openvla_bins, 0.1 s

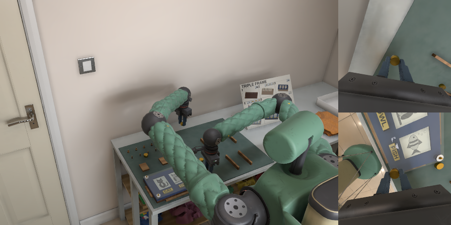R 202 295 1600, -1 85 53, -34 -50 79, 25. L 83 66 1974, -1 85 53, 70 39 -60, 25. Base. Camera 1188, 1 -85 -53

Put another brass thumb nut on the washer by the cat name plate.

128 128 128 128 128 128 36 124 135 113 128 108 116 37 128 128 128
